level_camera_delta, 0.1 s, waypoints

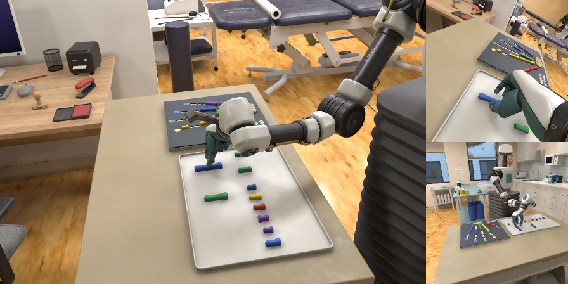R -47 619 926, -26 97 -2, -12 -1 99, 12, tips 15 28 124, 15 66 125, 7 44 74, -10 40 66, -21 39 59. Base. Camera 1458, -3 52 85, 100 6 0

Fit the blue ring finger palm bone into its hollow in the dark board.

R500508500500499499501t501500500i501501500m500500500r500500500l500500499 B501500500
